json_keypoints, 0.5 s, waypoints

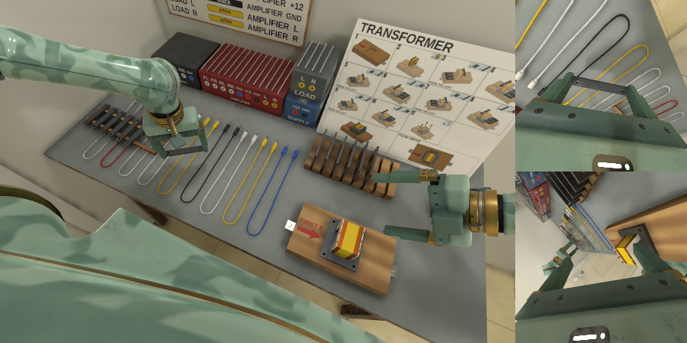R 392 -118 147, -1 79 -61, -39 -56 -73, 110. L 370 351 78, 0 0 -100, -60 80 0, 95. Base. Head 25 60. Camera 128 29 576, 46 22 -86, 43 -90 0
{"right": {"points": [393.2, -213.6, 220.3, 417.7, -81.8, 194.8, 367.1, -154.8, 99.9]}, "left": {"points": [370.0, 350.4, 198.3, 335.8, 397.0, 78.4, 404.3, 304.5, 78.2]}, "base": [0.0, 0.0, 0.000], "head": [0.442, 1.039]}

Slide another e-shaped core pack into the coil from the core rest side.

{"right": {"points": [468.9, -229.0, 203.2, 437.2, -97.1, 188.3, 498.9, -157.3, 91.0]}, "left": {"points": [355.9, 222.7, 209.3, 362.4, 274.5, 89.2, 349.9, 170.3, 89.4]}, "base": [0.0, 0.1, 0.000], "head": [0.444, 1.037]}
